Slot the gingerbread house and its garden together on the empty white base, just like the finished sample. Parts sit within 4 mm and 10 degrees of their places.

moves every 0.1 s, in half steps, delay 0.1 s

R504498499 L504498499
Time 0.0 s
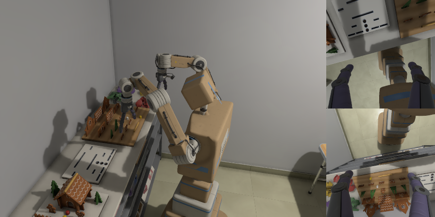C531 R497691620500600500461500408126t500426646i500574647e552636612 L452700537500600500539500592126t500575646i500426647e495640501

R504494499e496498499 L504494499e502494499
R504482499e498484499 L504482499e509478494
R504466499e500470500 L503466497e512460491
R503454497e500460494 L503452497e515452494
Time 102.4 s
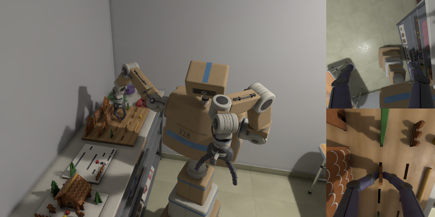C531 R421761643501600500599499484002t500490645i500509646e449649611 L552674420500600500411500546126t500575646i500426647e593613463

R502488499t500510496i500485493
R502472501
R503450495
R502430485498500501500
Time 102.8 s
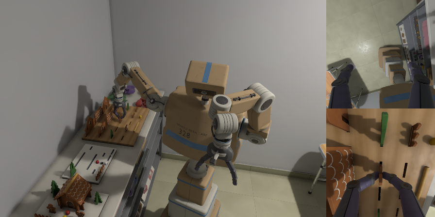C531 R421757643501600500599500484001t500490645i500508646e450647611 L551674420500600500411500546126t500575646i500426647e593613463

R499422465
R495432441496500499500
R491444420
R489460406496500499500
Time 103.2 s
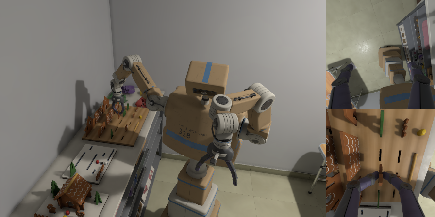C531 R420744636500600499599499484001t500490645i500508646e453635604 L552674420500600500411500546126t500575646i500426647e593613463

R490474399
R489486397496502501500
R490492399494502502500
R489494397494500500500
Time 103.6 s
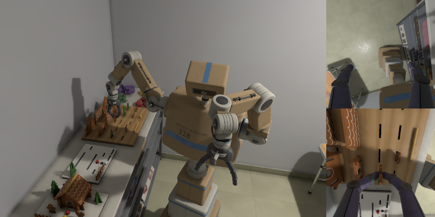C531 R418738614500600498599499483001t500490645i500508646e454625595 L552674420500600500411500546126t500575646i500426647e593613463

R490496399496500499500
R489496395496500501500
R489496397496500501500
R489496397496500499500
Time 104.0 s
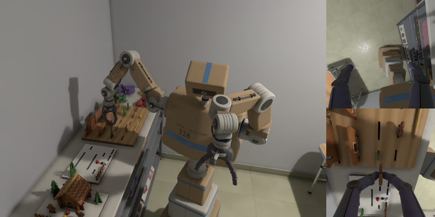C531 R414738588500600495599499483001t500490645i500508646e452622589 L551674420500600500411500546126t500575646i500426647e593613463

R490496399496500499500
R490496399496500499500e478510489
R489496397494500502500e475524509
R489496397e468534511
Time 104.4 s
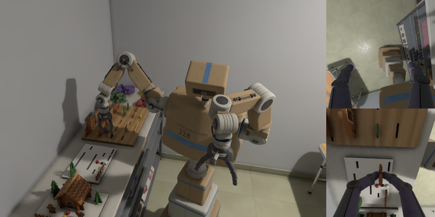C531 R412738565501600493599498483001t500490645i500508646e448623583 L552674420500600500411500546126t500575646i500426647e593613463

R489494397496500501500e460532490
R490496399496500501500e460522465
R489500397496500501500
R489506397496500501500
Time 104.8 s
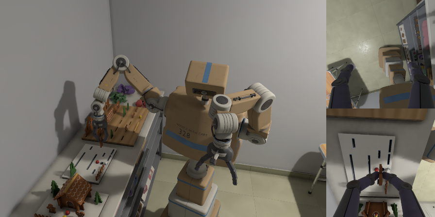C531 R409737545500600491599498483001t500490645i500508646e440629581 L552674420500600500411500546126t500575646i500426647e593613463

R489516397494500500500
R489530404
R491544420496500501500
R495558443e468542440
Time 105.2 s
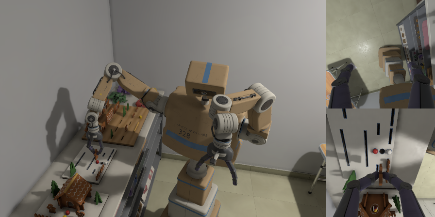C531 R406743521501599489598497483001t500490645i500508646e431635567 L551674420500600500411500546126t500575646i500426647e593613463

R499556465496500501500e476538455
R500542485
R501526498497500503500
hold
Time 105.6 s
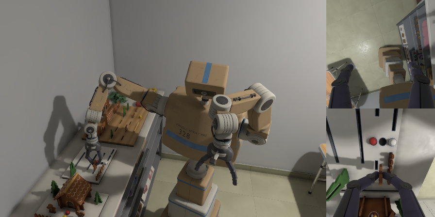C531 R405755514501599488598497482001t500490645i500508646e425643557 L551674420500600500411500546126t500575646i500426647e593613463

hold
R502496501
hold
R499498502
R491502504501500502500
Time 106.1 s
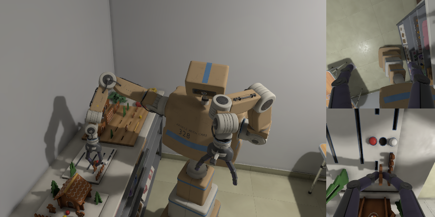C531 R405756514500599487598498483001t500490645i500508646e425644557 L552674420500600500411500546126t500575646i500426647e593613463

R489506505
R490506503
R494504502
R501504502
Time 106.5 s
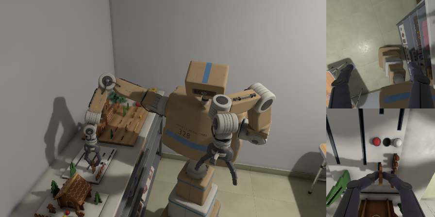C531 R403757514499599487598498482001t500490645i500508646e424646557 L551674420500600500411500546126t500575646i500426647e593613463

R502504501
R502504501
R502504501
R503500503
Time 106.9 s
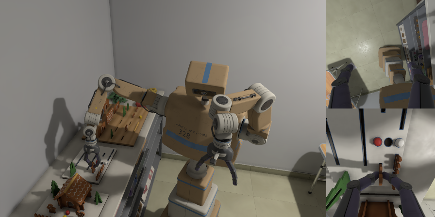C531 R402759514499599487598498483001t500490645i500508646e424647556 L552674420500600500411500546126t500575646i500426647e593613463

R503500503506500500500
R501502498514500498500
R502502491517500495500
R502504491515500496500
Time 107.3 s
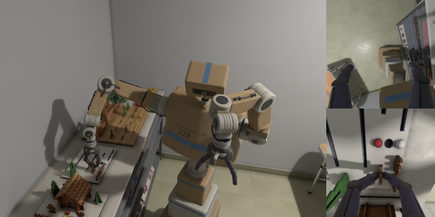C531 R402760514500600492598499483001t500490645i500508646e424647552 L552674420500600500411500546126t500575646i500426647e593613463

R503502495510500499500
hold
hold
hold
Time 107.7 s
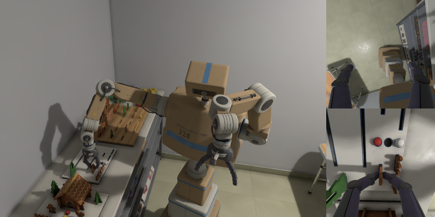C531 R402761513501600500598499482001t500491645i500508646e424648544 L552674420500600500411500546126t500575646i500426647e593613463

R502498501
Rt500505498i500493497
Rt500499500i500499500
Rt500498500i500502500
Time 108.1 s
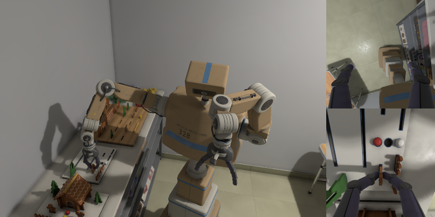C531 R402761513501600500598499482001t500491645i500509646e424648544 L552674420500600500411500546126t500575646i500426647e593613463

Rt500496500i500504500
Rt500493500i500508500
Rt500492500i500509500
Rt500495500i500506500
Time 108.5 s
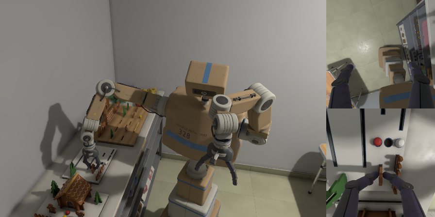C531 R402761513501600500598499482009t500486646i500512646e424648544 L551674420500600500411500546126t500575646i500426647e593613463

hold
hold
hold
R502486501
